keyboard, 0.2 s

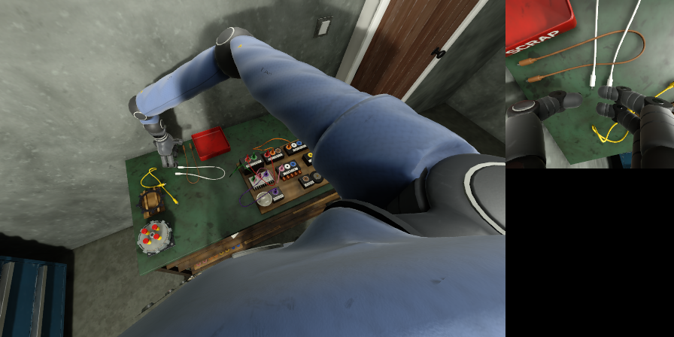R -413 853 581, -1 100 0, 3 0 -100, 22, tips 0 -23 159, 15 21 160, -15 21 160. Base. Head -24 58. Camera 1746, 0 85 53, 100 0 0

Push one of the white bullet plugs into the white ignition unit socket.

> d15 f18 s2 k3 e1
